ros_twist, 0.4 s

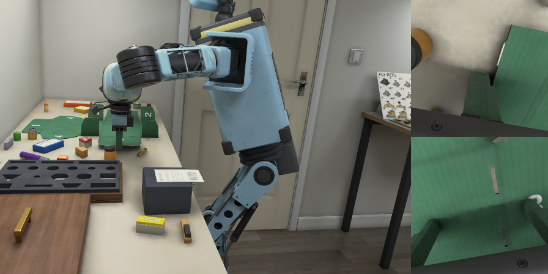R 498 -52 15, 0 0 -100, 36 -93 0, 110. L 367 288 15, 1 -1 -100, 36 -93 1, 0. Base. Camera -108 1436 434, 15 -95 -28, -98 -18 9

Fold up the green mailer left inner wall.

right_twist: {linear: {x: 0.001, y: 0.000, z: 0.005}, angular: {x: 0.00, y: 0.00, z: 0.00}}
right_gripper: {position: 0.110}
left_twist: {linear: {x: 0.010, y: -0.023, z: 0.032}, angular: {x: 0.00, y: 0.00, z: -0.02}}
left_gripper: {position: 0.000}
cmd_vel: {linear: {x: 0.000, y: 0.000}, angular: {z: 0.000}}
